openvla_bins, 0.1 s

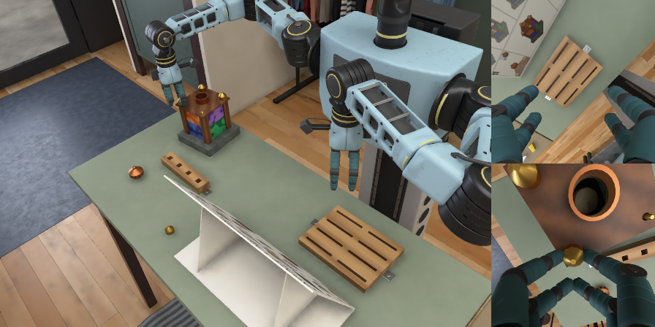R -220 -196 1328, 8 74 67, 37 60 -71, 18, tips 18 -17 130, 19 18 131, -19 6 127, -19 -6 127. L 211 11 913, 10 73 67, 18 -68 71, 79, tips 19 48 131, 19 -48 131, -19 -48 131, -19 48 131. Base. Camera 895, -10 -73 -67

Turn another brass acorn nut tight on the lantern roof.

129 126 130 132 159 157 8 128 128 128 128 128 128 128 128 128 128 128 128 128 128 128 128 128 128 182 128 128 128 128 128 128 128 128 128 128 128 128 128 128 128
